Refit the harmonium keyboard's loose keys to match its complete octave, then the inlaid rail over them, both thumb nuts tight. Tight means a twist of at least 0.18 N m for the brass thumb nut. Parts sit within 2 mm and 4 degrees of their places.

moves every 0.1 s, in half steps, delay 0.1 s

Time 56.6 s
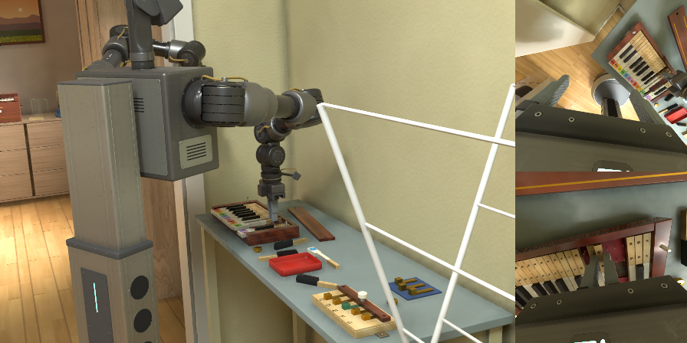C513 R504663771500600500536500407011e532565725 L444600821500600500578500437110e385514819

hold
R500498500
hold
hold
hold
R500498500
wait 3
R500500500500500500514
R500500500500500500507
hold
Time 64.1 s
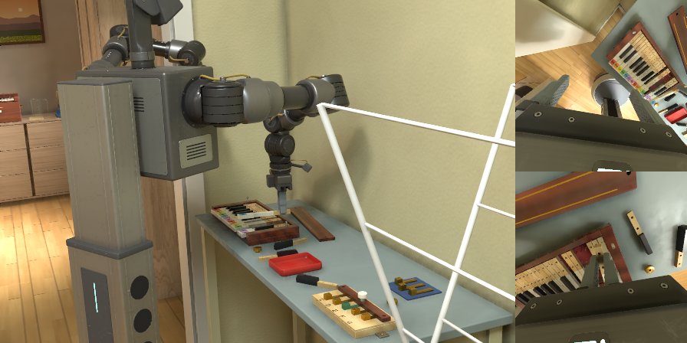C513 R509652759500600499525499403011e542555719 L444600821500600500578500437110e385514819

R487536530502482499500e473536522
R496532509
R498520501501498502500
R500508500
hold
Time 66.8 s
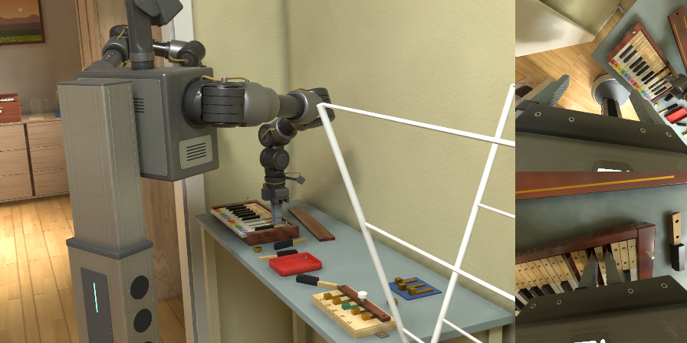C513 R507665765500600500536500407015e537565722 L444600821500600500578500437110e385514819

R500474500
R502450499
R503434494499498498500
R514440476499496498500
R524460452500490500515
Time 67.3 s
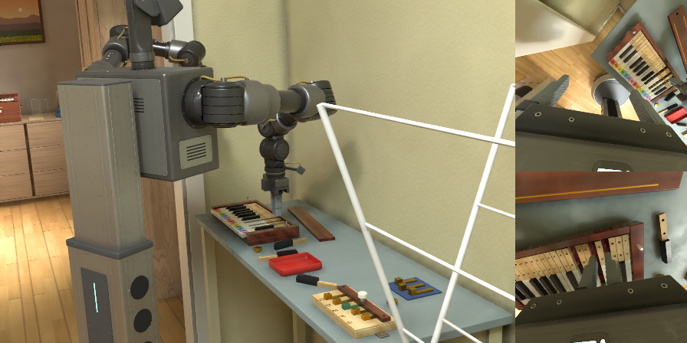C513 R508653764500600500537500407015e540557720 L444600821500600500578500437110e385514819

R543484418500486500500e562476435
R556496395500480500500e571484419
R562512385498478501500e571494410
R556526395498480501500
R540538425500486500500
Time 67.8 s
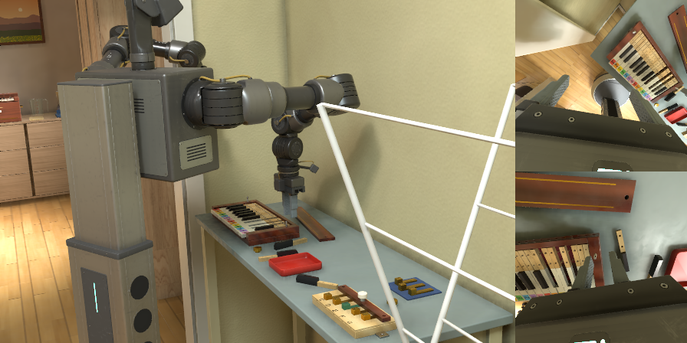C513 R520653741500600500551500414030e555555702 L444600820500600500578500437110e385514819

R522546453500492500500
R509540479
R503526494
hold
R500504500
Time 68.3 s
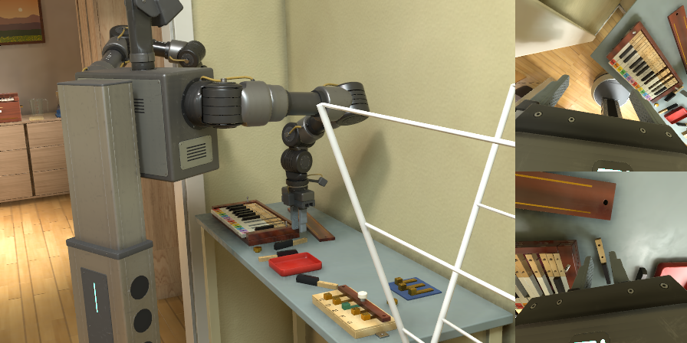C513 R523661735500600500554500416030e558560697 L444600821500600500578500437110e385514819

hold
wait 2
R500506500500498500493
R500514500
R500528500
R500536500
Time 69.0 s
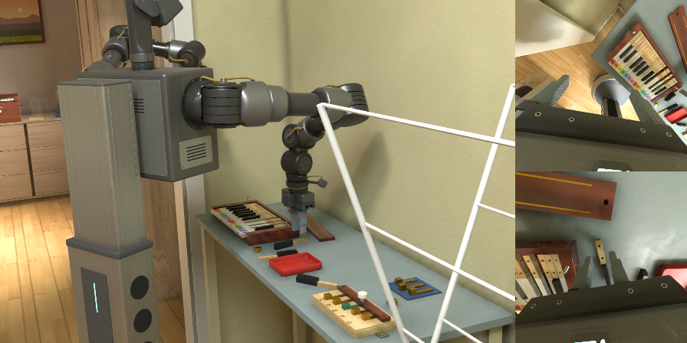C513 R523663735500600500554500416023e558562697 L444600821500600500578500437110e385514819

R498536501
R500526500
R498512501
R499504498500502500477
hold
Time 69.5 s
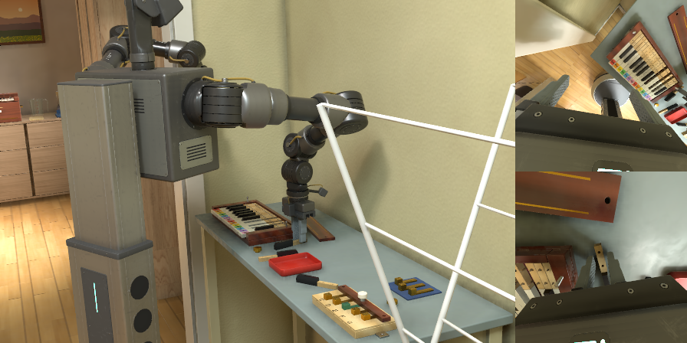C513 R523669735500600500554500416023e557566697 L444600821500600500578500437110e385514819

R500500500500500500500
hold
R500498500
R500490500
R497476504
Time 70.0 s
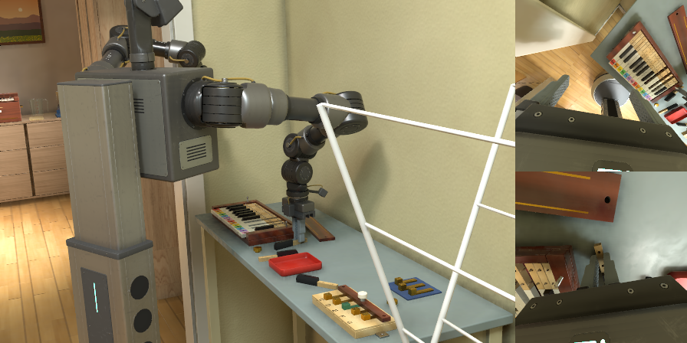C513 R523669735500600500554500416011e557566697 L444600821500600500578500437110e385514819

R490446519500504500500
R479422537500508500500e488444532
R463418569500514500500e469444559
R447434594498520501500e448456582
R440464605498522501500
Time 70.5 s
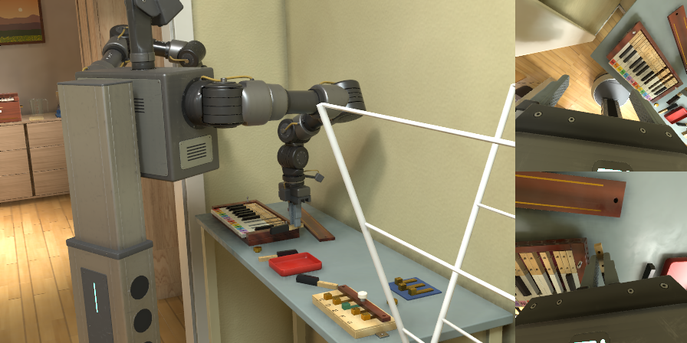C513 R518655744500600500549500413011e552555707 L444600820500600500578500437110e385514819

R445492598500520500500
R461518570500514500500
R477532541502510499500
R493532516
R498522505
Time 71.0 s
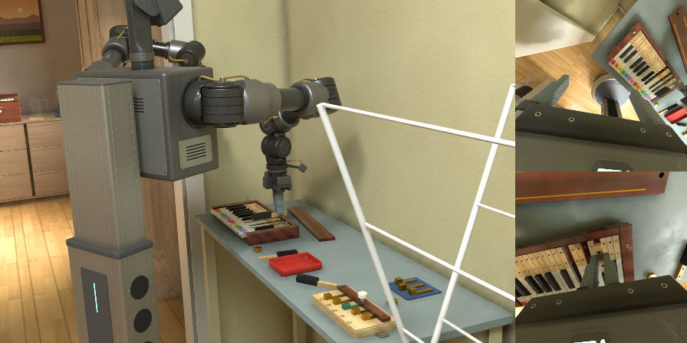C513 R508656762500600500537500407011e541559719 L444600821500600500578500437110e385514819

R500512500
hold
hold
hold
hold
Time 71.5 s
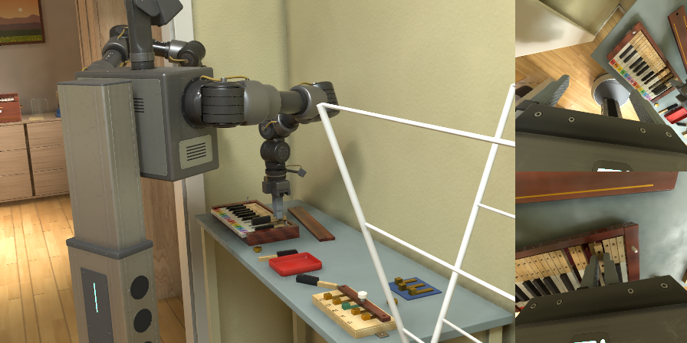C513 R508658762500600500536500407011e540560719 L444600821500600500578500437110e385514819

R500500500
R499504498
R499508498
R499510498
R500510500
R500510500
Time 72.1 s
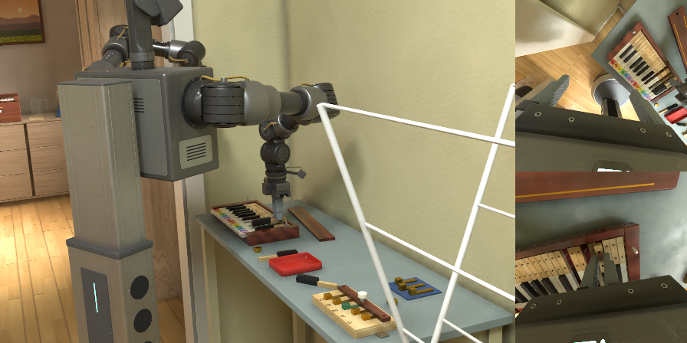C513 R508660762500600500536500407011e540561719 L444600821500600500578500437110e385514819

R500510500
R500510500
R500510500
R500510500
hold
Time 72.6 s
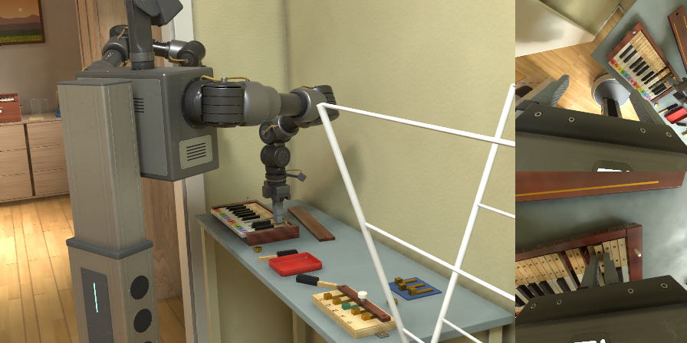C513 R508662762500600500536500407011e540563719 L444600821500600500578500437110e385514819

hold
R502500499
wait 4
R500500500498500501514
R500500500498500501507
hold
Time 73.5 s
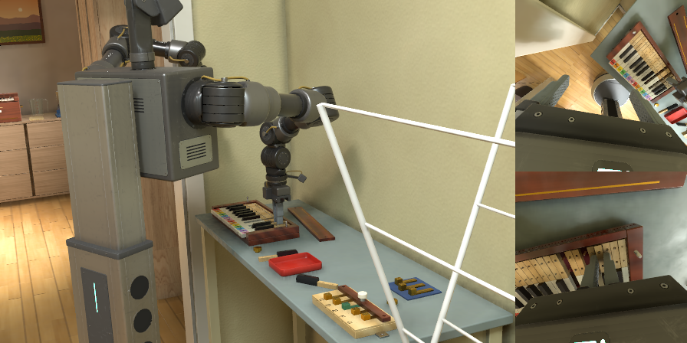C513 R508663762500600499536500407011e539564720 L444600821500600500578500437110e385514819

hold
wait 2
R499496498
R499492498
R500478500
R500458500
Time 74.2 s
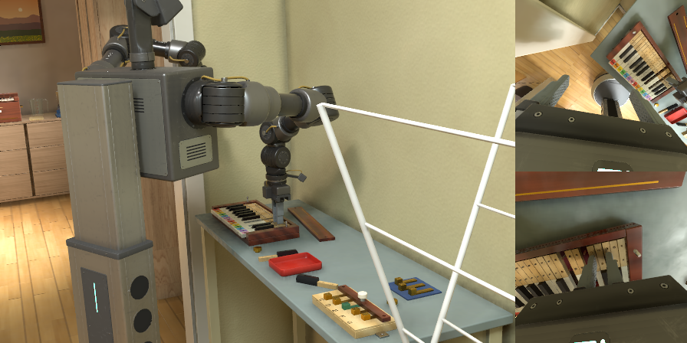C513 R508661762500600499536499407018e540563719 L444600821500600500578500437110e385514819

R500442500
R498436501
R500446500500500500512
R500464500
R499482498
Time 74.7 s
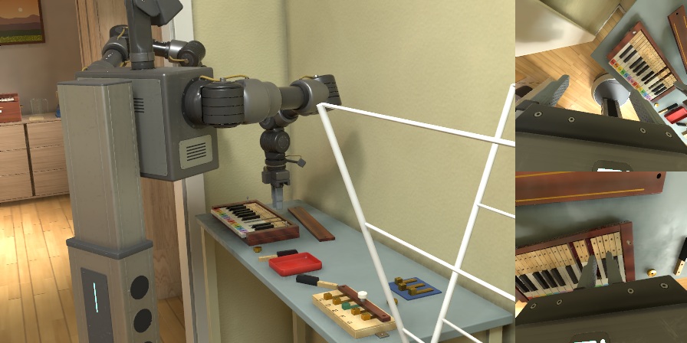C513 R508648762500600500536500407027e542554719 L444600821500600500578500437110e385514819

hold
R500498500
hold
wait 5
B499500496
B498500488
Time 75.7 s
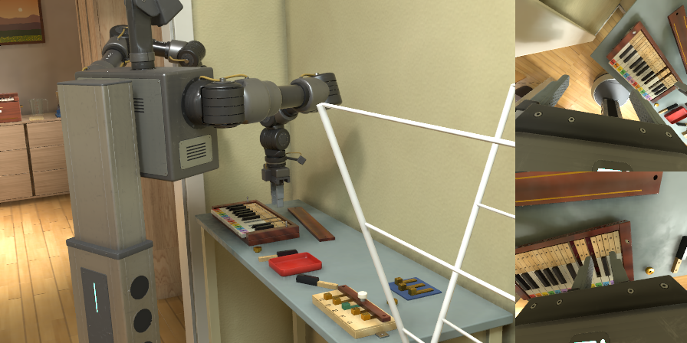C513 R508648762500600500536500407030e542554718 L444600821500600500578500437110e385514819

B497500477
B496500468
R503500496 L505498497 B494500459
B493500451
R501498497 B492500444
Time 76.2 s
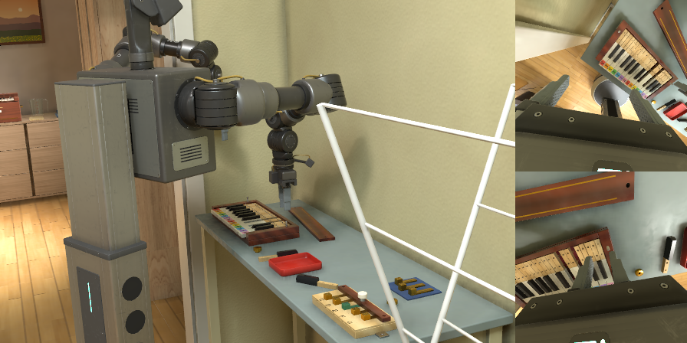C513 R516648748500600500525500403030e544554701 L460600814500600500570500428110e401514820

B491501437
B490501430
R501500497 L501500497 B489501425
B489501420
R501500497500502500500 B488501418
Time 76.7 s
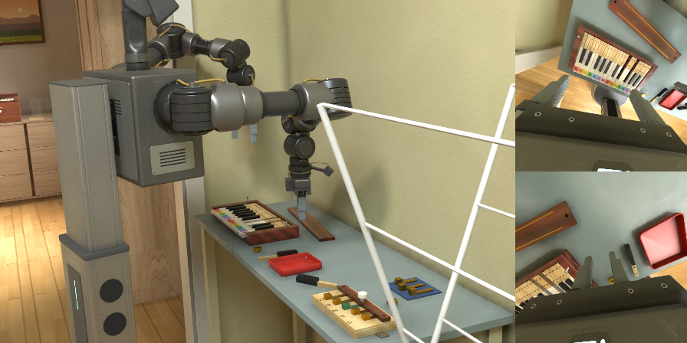C513 R527648716500600500500500400030e542554664 L489600795500600500550500413110e433514815

B488501415
B487501413
L499498498 B488501413
B488501413
B488501415
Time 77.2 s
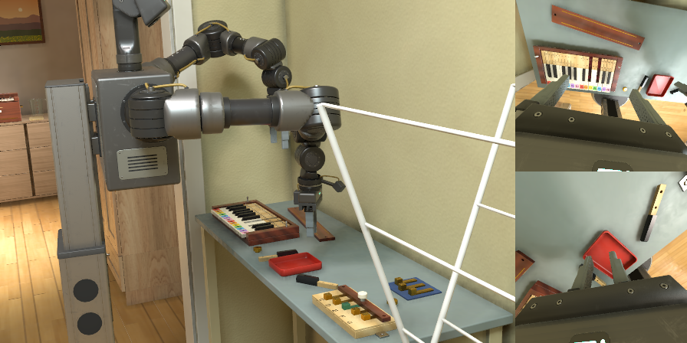C513 R529648676500600500469500405030e527554621 L516600762500600500521500402110e470514798

B488501418
B489501423
B489501427
L499500503 B490501431
B491501438
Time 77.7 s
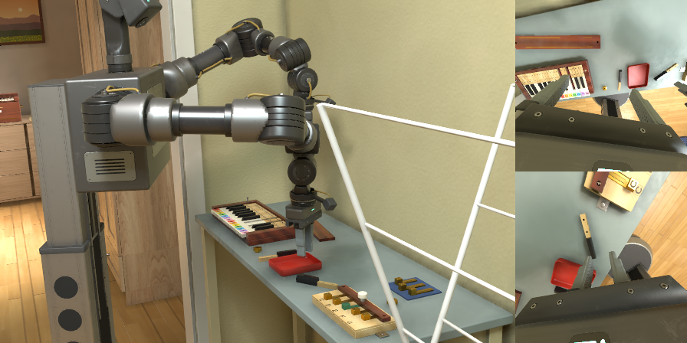C513 R520648641500600500444500417030e503554588 L531600727500600500493500400110e496514774

B492501445
B493501453
R499498503 L499500503 B495500461
L499500503 B496500471
R502500503500498500500 B497500479
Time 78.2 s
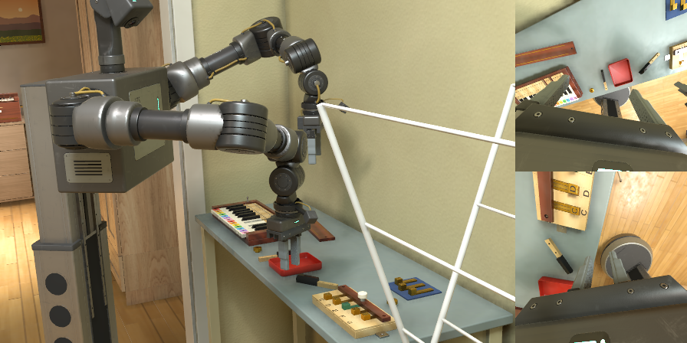C513 R510647622500600500432500427030e486554573 L535600705500600500478500403110e508514758

L500500504 B498500488
hold
R499500503 L499500503
hold
hold
